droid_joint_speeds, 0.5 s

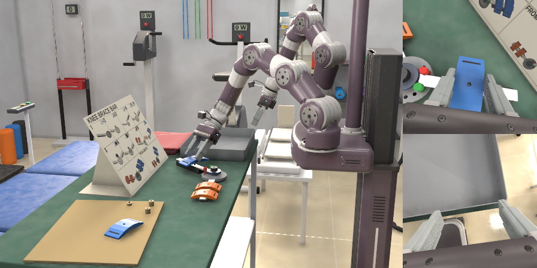R joints 45 -19 53 116 58 20 82, 320 -354 113, 43 -1 -91, 0 -100 0, 94. L joints -37 46 13 88 119 -52 137, 511 39 63, 43 54 -72, 79 -62 0, 49. Torso joints 668. Base. Camera 109 1709 614, 21 -94 -26, -98 -21 -2

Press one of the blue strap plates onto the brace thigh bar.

[0.00, 0.00, 0.00, 0.00, 0.00, 0.00, 0.00, 0.00, 0.00, 0.07, 0.03, -0.04, -0.03, 0.04, 0.04, 0.57, 0.000, 0.000, 0.000, 0.000]
